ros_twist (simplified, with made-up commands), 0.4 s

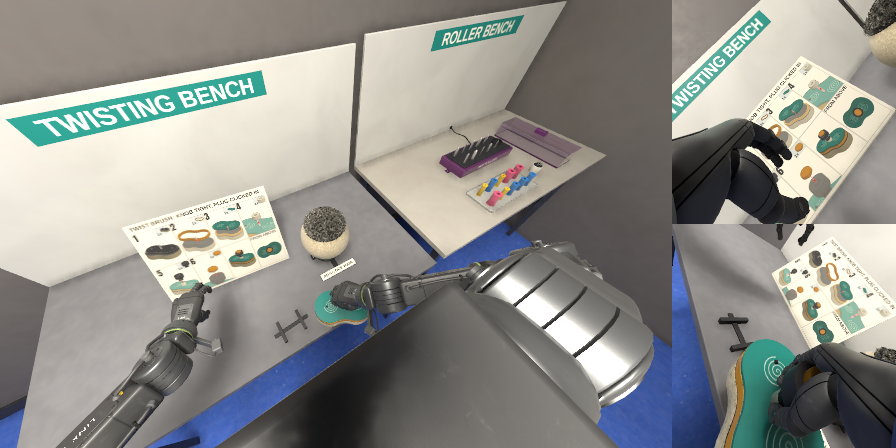R 286 -173 123, 0 0 -100, 84 54 0, 21, tips 13 30 102, 18 64 105, 3 63 104, -11 68 102, -23 70 92. L 469 149 191, 43 -7 -90, -84 32 -43, 41, tips 12 -12 104, 20 -66 106, 5 -67 105, -8 -34 55, -18 -33 50. Base. Head -31 52. Camera 117 -40 790, 53 -32 -79, -52 -85 0

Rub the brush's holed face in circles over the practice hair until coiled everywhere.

right_twist: {linear: {x: 0.000, y: 0.000, z: 0.000}, angular: {x: 0.00, y: 0.00, z: 0.00}}
right_gripper: {position: 0.005}
right_thumb: {thumb_x: 0.000, thumb_y: 0.000, thumb_z: 0.000}
right_index: {index_x: 0.000, index_y: 0.000, index_z: 0.000}
right_middle: {middle_x: 0.000, middle_y: 0.000, middle_z: 0.000}
right_ring: {ring_x: 0.000, ring_y: 0.004, ring_z: 0.000}
right_little: {little_x: 0.000, little_y: 0.000, little_z: 0.000}
left_twist: {linear: {x: 0.000, y: 0.000, z: 0.000}, angular: {x: 0.00, y: 0.00, z: 0.00}}
left_gripper: {position: 0.042}
left_thumb: {thumb_x: 0.000, thumb_y: 0.000, thumb_z: 0.000}
left_index: {index_x: 0.000, index_y: 0.000, index_z: 0.000}
left_middle: {middle_x: 0.000, middle_y: 0.000, middle_z: 0.000}
left_ring: {ring_x: 0.000, ring_y: 0.000, ring_z: 0.000}
left_little: {little_x: 0.000, little_y: 0.000, little_z: 0.000}
cmd_vel: {linear: {x: 0.001, y: -0.024}, angular: {z: -0.002}}
head: {pan: 0.00, tilt: 0.00}
